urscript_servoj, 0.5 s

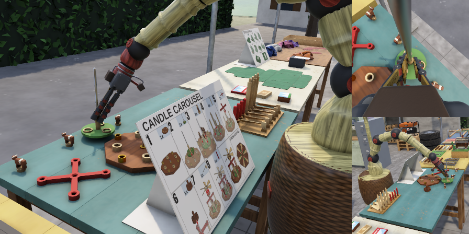R joints 16 28 38 64 43 32 -77, 811 -110 86, 47 25 -85, 47 -88 0, 17. Torso joints 226. Base. Camera 391 837 500, 13 -92 -38, -99 -16 5
servoj([0.2711, 0.4954, 0.6704, 1.1139, 0.7533, 0.5643, -1.3480])
rq_move(223)
set_torso([0.226])
set_base([0.000, 0.000, 0.0000])

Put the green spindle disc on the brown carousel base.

servoj([0.3083, 0.3728, 0.7154, 1.1700, 0.7576, 0.7961, -1.6780])
rq_move(255)
set_base([0.000, 0.000, -0.0001])
